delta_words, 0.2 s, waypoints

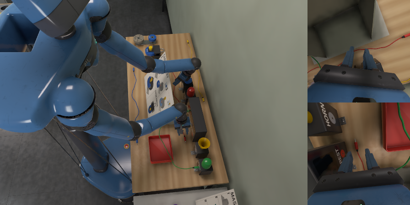R 182 1306 601, 15 97 -18, -99 14 -10, 39. L 155 1263 966, -46 89 4, 42 18 89, 30. Base. Camera 1379, 0 85 53, 100 0 0

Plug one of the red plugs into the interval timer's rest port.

R right 3 down 14 near 3 close 3 L right 0 B500500500
